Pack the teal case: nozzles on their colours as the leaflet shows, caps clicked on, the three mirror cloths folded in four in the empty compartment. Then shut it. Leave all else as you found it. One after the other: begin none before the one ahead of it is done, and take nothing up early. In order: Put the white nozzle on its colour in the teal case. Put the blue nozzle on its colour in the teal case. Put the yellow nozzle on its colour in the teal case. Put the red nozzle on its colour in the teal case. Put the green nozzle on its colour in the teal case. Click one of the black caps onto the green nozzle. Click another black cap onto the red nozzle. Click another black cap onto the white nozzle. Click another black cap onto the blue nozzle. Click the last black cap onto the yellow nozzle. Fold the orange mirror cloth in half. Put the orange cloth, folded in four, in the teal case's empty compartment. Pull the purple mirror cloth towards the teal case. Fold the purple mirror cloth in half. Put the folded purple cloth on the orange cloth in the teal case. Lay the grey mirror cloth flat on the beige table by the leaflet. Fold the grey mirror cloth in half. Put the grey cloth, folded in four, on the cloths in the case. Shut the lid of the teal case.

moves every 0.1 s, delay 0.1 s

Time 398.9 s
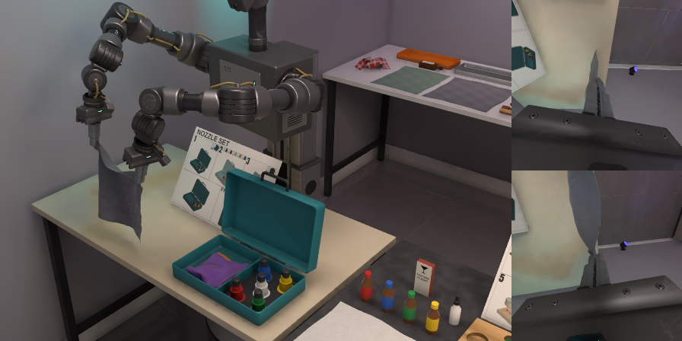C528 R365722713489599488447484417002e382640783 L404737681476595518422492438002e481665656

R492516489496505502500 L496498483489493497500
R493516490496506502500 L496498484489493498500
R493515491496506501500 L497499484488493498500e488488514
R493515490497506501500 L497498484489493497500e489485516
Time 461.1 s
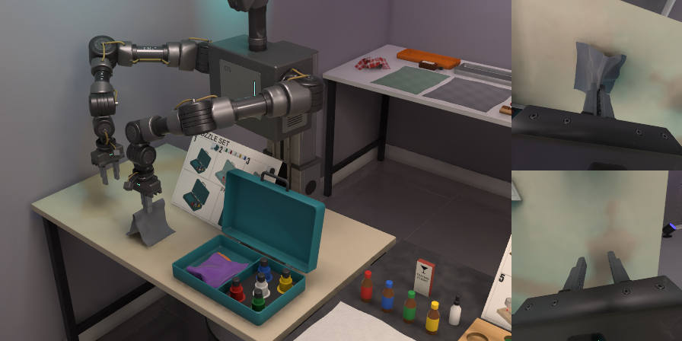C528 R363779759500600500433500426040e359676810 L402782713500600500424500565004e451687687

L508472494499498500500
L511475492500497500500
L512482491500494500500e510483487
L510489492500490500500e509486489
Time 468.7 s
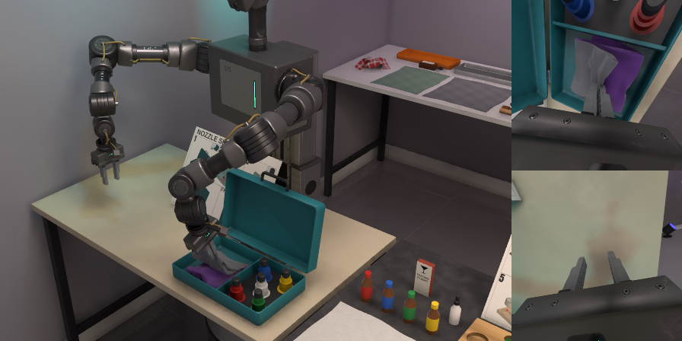C528 R363779759500600500433500426040e359676810 L459789650523594526437535431004e493688645

L493516491
L493515493
L494512494
L496509495
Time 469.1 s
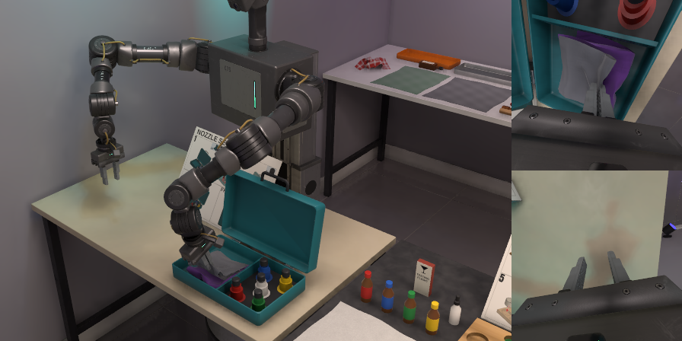C528 R363779759500600500433500426040e359676810 L456794647523594526437535431004e489693648

L497507496
hold
hold
hold
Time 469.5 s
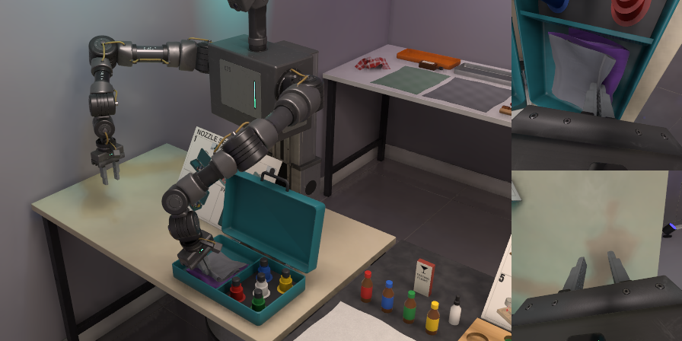C528 R363779759500600500433500426040e359676810 L455797646523594525437534430004e486695650

hold
hold
L499501499498501502517
L498501497496500503500
L498501497495500504500
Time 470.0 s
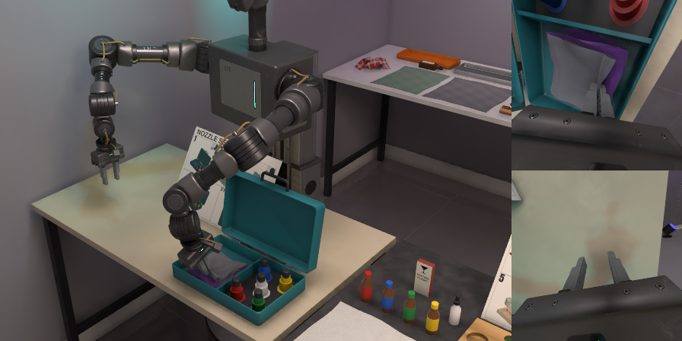C528 R363779759500600500433500426040e359676810 L455797646522595523436532430006e487695649

L498500497495500504500e512501493
L498500497495500504500
L498501497495500504500
L497501497495500504500
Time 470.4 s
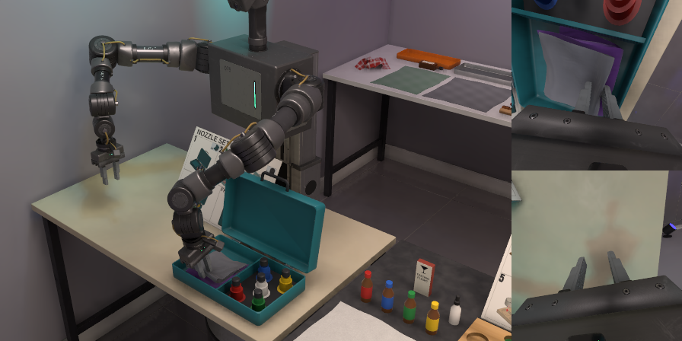C528 R363779759500600500433500426040e359676810 L454797644516597516434523428021e492695646

L497500498495500504500
L499500498497500503500
L500500499
hold
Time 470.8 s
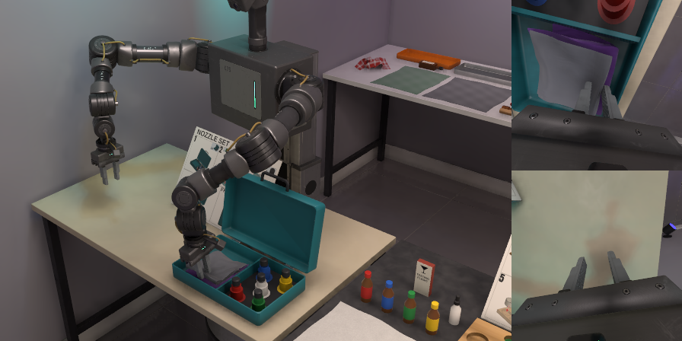C528 R363779759500600500433500426040e359676810 L453797643511599511433515427021e496694644

hold
L498500498498500502500
L497499496495500504500
L497493496494500505500
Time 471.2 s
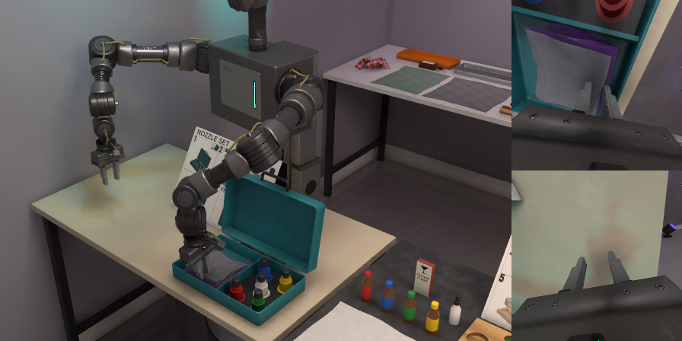C528 R363779759500600500433500426040e359676810 L452798643509599509433513427021e496694644

L498486497495500505500
L499478500496500503500
L502474502498500502500
L508474506499500501500
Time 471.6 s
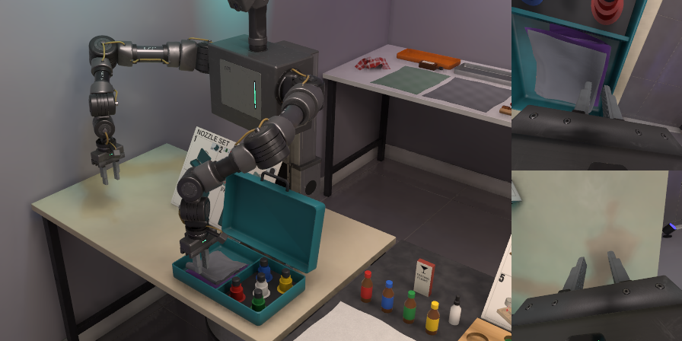C528 R363779759500600500433500426040e359676810 L451791642503600502432504426021e501690642

L513475509499500501500
L516477510e519483495
L516479510499500501500e516483497
L514480510
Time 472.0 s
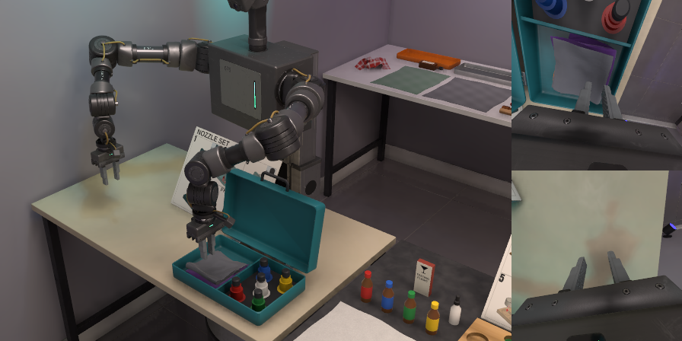C528 R363779759500600500433500426040e359676810 L457780646501600501432501426021e508683639

L511483509
L508488507500500500500
L506492504
L504496502
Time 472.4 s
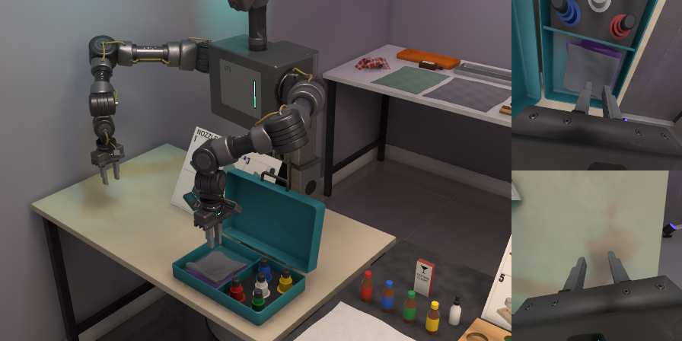C528 R363779759500600500433500426040e359676810 L462774649500600500433500426021e514677638

L501498501500500500500
hold
L500500500
L501499500500500500508
L503492500501500499500
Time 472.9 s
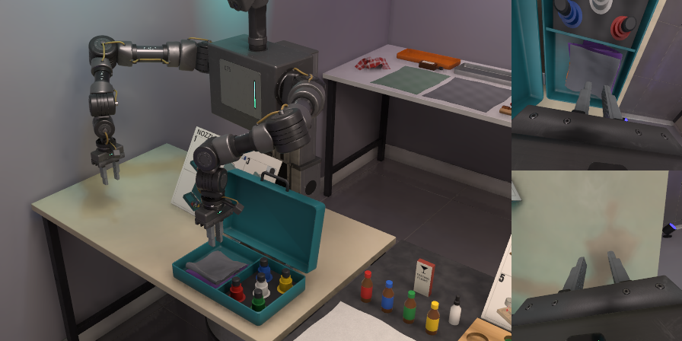C528 R363779759500600500433500426040e359676810 L462773649500600500433500426021e515677638

L505483501502500498500
L508475502504500497500
L511470502505500496500
L512466502506500495500e505471505
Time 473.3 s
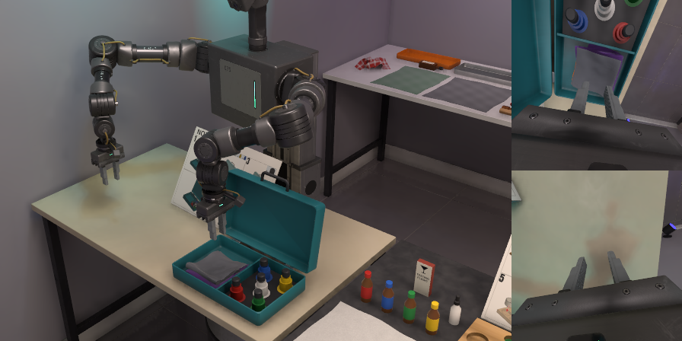C528 R363779759500600500433500426040e359676810 L465765649503600504433505426029e517673638

L512463502506500495500e504466507
L513461502506500494500e504468508
L514462502506500494500e503469509
L515463503506500494500e504469510
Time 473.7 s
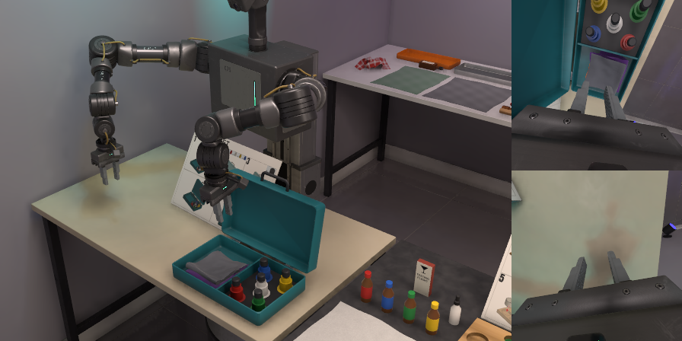C528 R363779759500600500433500426040e359676810 L470749650511599512433516427029e520661640

L517463505506500495500e506468512
L520465508505500496500e512472511
L522467510504500497500e515473511
L524469511503500497500e517474511
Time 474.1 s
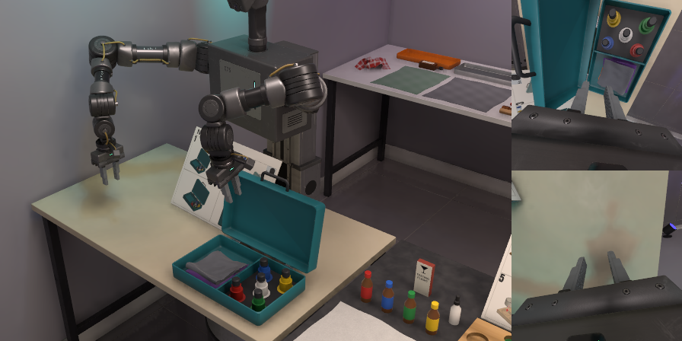C528 R363779759500600500433500426040e359676810 L479732653518596520435527429029e526645646

L525470512503500497500e519477511
L526473515504500496500e519477513
L527477517504500496500e520480513
L528485521e525489508
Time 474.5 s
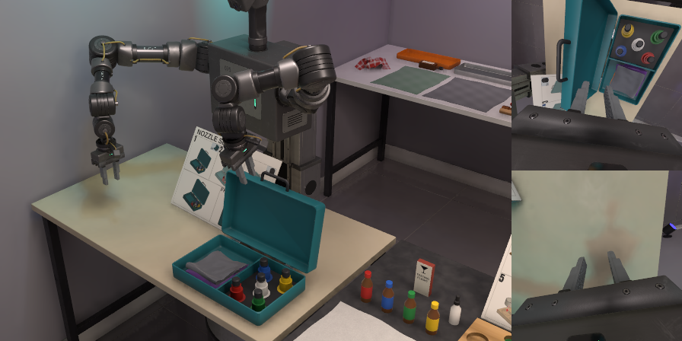C528 R363779759500600500433500426040e359676810 L489721658522595524436532430029e533637649

L528493524
L525500523
L521504520
L515505515
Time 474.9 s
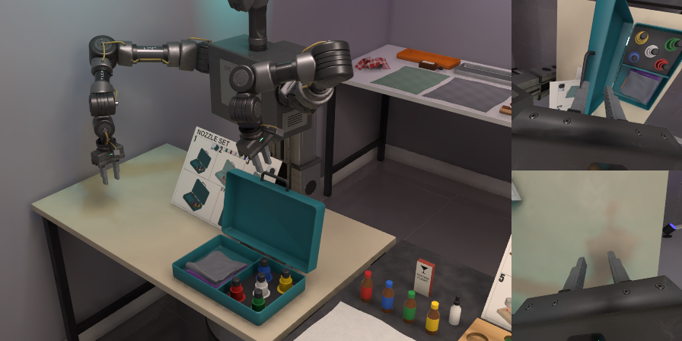C528 R363779759500600500433500426040e359676810 L502719668523594525437534430029e546636651

L510504512
L505502507
hold
hold
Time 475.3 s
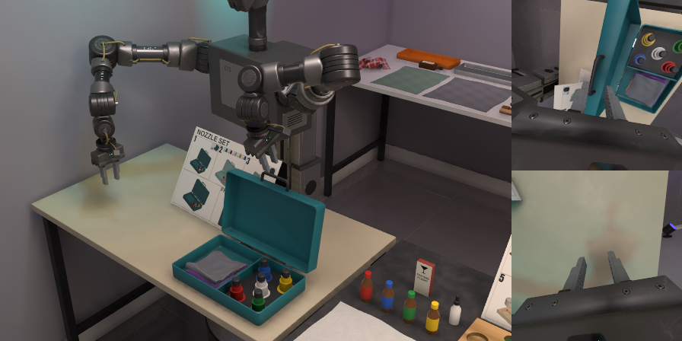C528 R363779759500600500433500426040e359676810 L505720671523594525437534430029e549637651

hold
L501503502501500500497
L502507504
L503510506501500499500
L503512507
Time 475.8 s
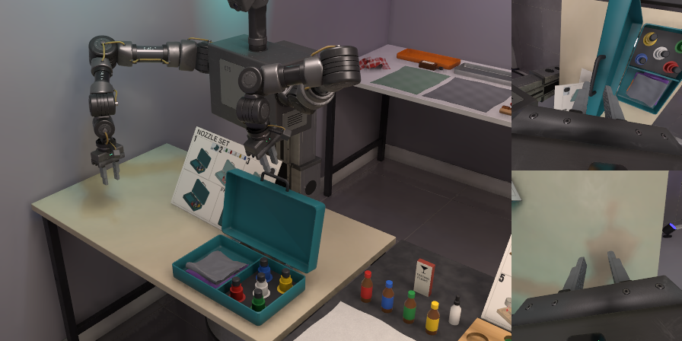C528 R363779759500600500433500426040e359676810 L505722672523594526437535431026e550638650

L504514508501500499500
L504515508502500499500e497506496
L504516508501500499500
L505516507
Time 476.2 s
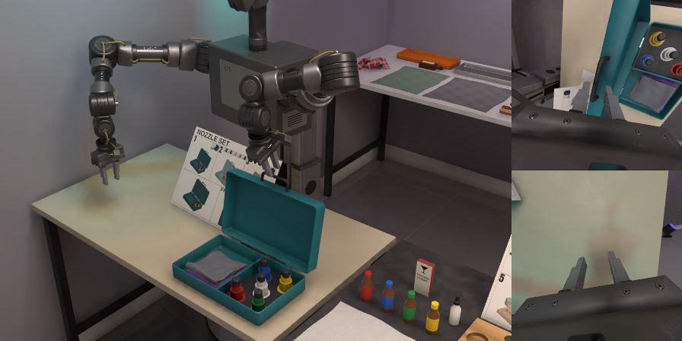C528 R363779759500600500433500426040e359676810 L507728675525593527437537431026e549641648

L504515505
L504512504
L503509503
L502506502
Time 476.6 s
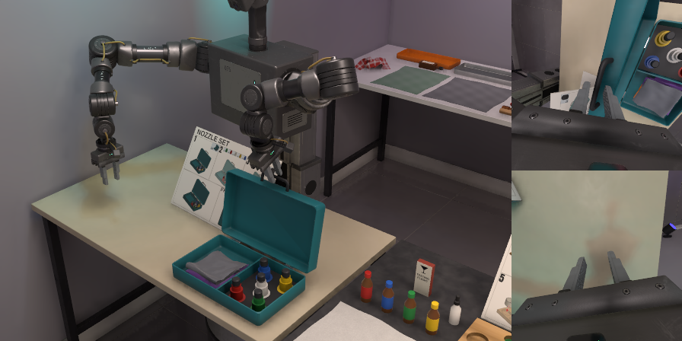C528 R363779759500600500433500426040e359676810 L509734677526593527438537431026e548645646

L501503501
hold
hold
L500500500500500500497
hold
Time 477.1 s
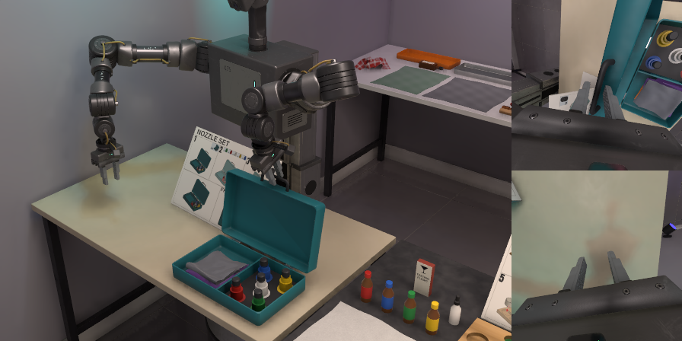C528 R363779759500600500433500426040e359676810 L509736678525593527438537431026e548646645

hold
L500500500500500500497
hold
L500500500500500500497
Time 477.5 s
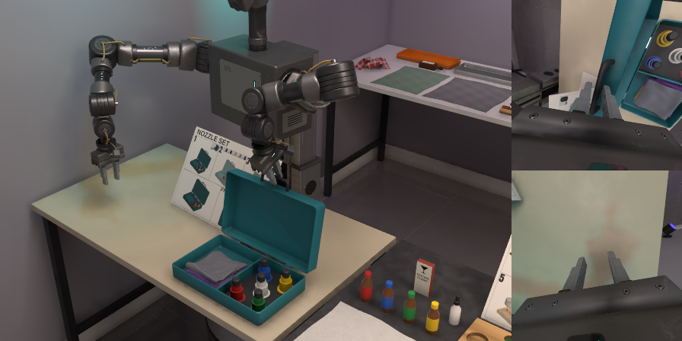C528 R363779759500600500433500426040e359676810 L509736678525593527438537431020e548646645

hold
L500500500500500500497
hold
L500499501500500500497
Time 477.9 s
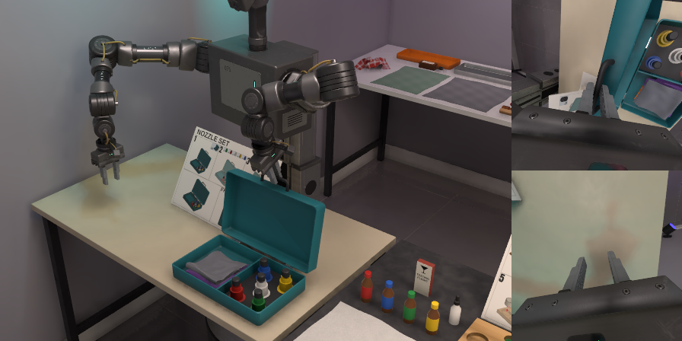C528 R363779759500600500433500426040e359676810 L509736678525593527438537431014e548646645

hold
L500500500500500500497
hold
hold
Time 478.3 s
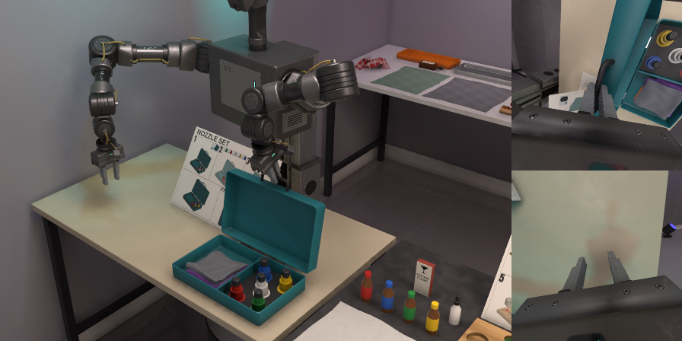C528 R363779759500600500433500426040e359676810 L509736678525593527438537431010e548646645

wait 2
L497499497
L495498494
L492497491
L490497488499500501500
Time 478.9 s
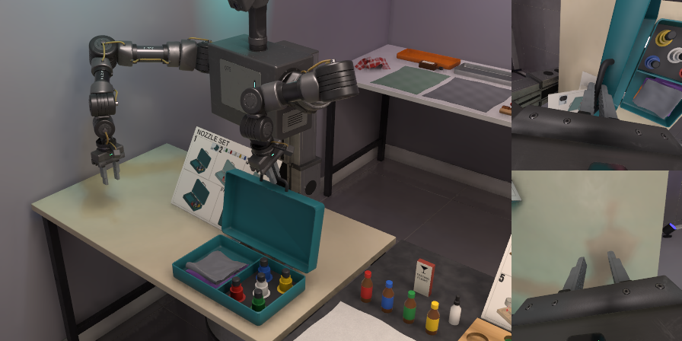C528 R363779759500600500433500426040e359676810 L508735676526593528438538432010e546645645

L488497486
L488498486
L487498485499500501500
L487499485e490495502
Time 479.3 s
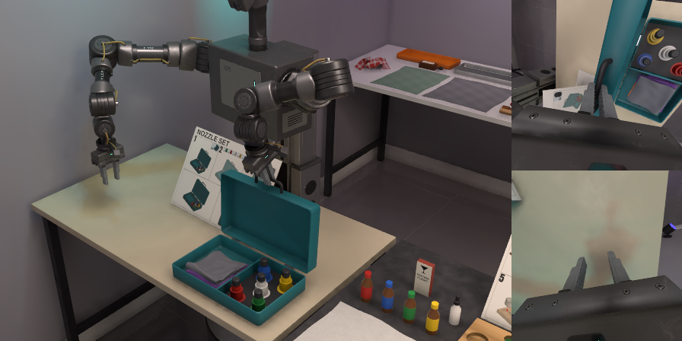C528 R363779759500600500433500426040e359676810 L503734671525593527437537431010e543645645

L487500485498500501500
L487501485
L487501485499500501500
L487502485499500501500
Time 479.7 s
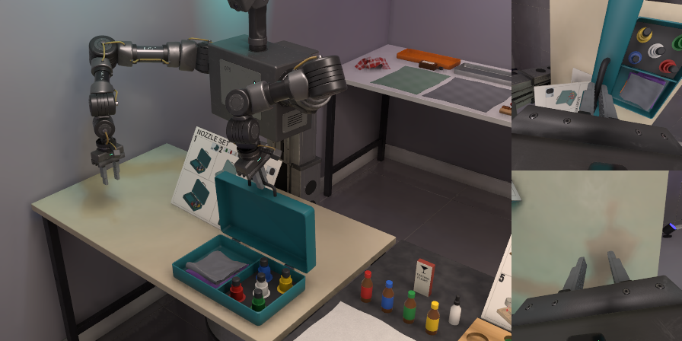C528 R363779759500600500433500426040e359676810 L498734665524594526437535431010e539643646

L487502486
L487503486499500501500
L487504486499500502500
L487504486
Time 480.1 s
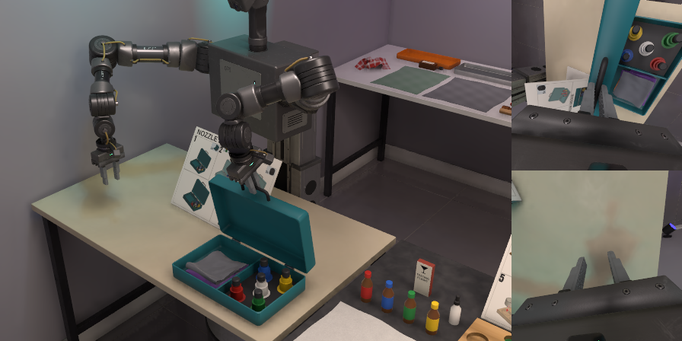C528 R363779759500600500433500426040e359676810 L491735658524594525437534430010e532644646

L487505486499500501500
L487505486498500501500
L489505488e489500501
L491504490e491500501
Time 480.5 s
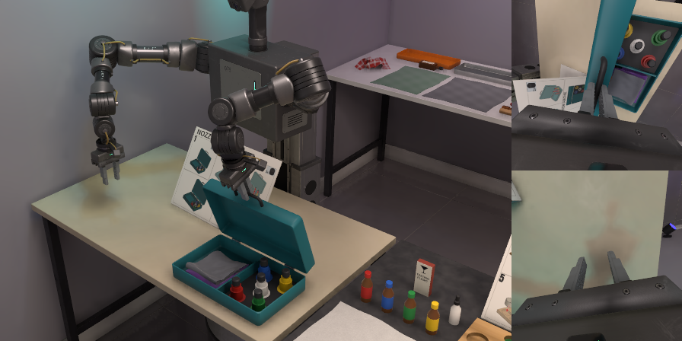C528 R363779759500600500433500426040e359676810 L487736653523594524437533430010e528645646

L493503493e494501500
L495503495499501501500e496500500
hold
L498501500500500501500
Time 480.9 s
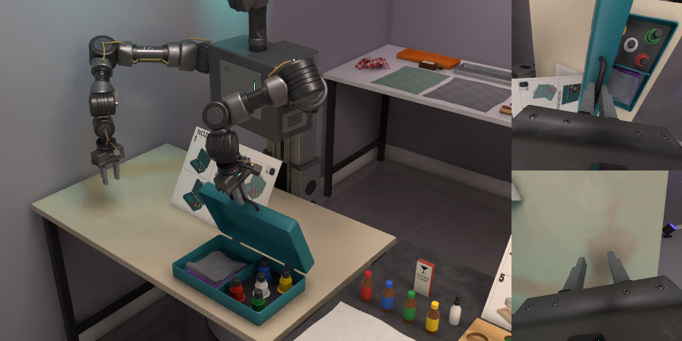C528 R363779759500600500433500426040e359676810 L483738649522595523436532430010e524645646

L499500501
hold
L499500501
L497502498
L494503494
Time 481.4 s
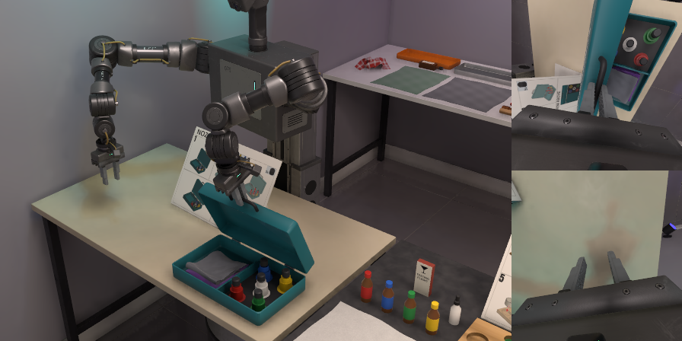C528 R363779759500600500433500426040e359676810 L483738649522595523436532430010e524645646

L491505491
L489507489499500501500
L488509487
L487510487499501502500
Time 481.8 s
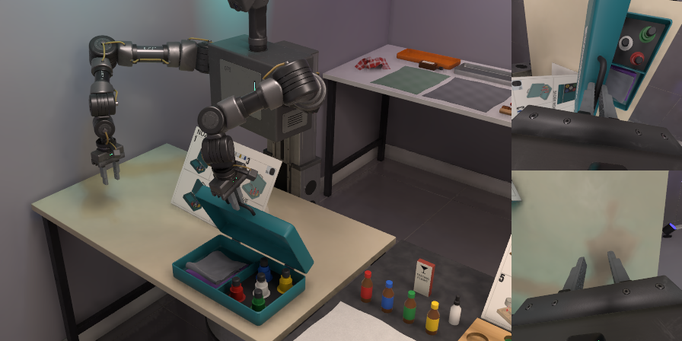C528 R363779759500600500433500426040e359676810 L480740645522595523436531430010e520646646

L487510487e489515495
L488511487
L487512487499500502500
L488513487
